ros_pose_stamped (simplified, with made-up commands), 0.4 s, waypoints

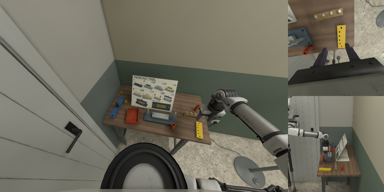R 545 -372 146, 0 1 -100, -15 -99 -1, 57. Base. Head 0 49. Camera 248 0 707, 66 0 -75, 0 -100 0
pose: {position: {x: 0.5452, y: -0.3722, z: 0.1456}, orientation: {x: -0.997, y: 0.076, z: -0.001, w: 0.003}}
gripper: {position: 0.0573}
base: {forward: 0.0000, left: 0.0000, turn_left: 0.000}
head: {pan: 0.002, tilt: 0.851}

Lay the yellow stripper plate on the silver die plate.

pose: {position: {x: 0.5370, y: -0.3961, z: 0.0696}, orientation: {x: -0.989, y: 0.148, z: -0.003, w: 0.001}}
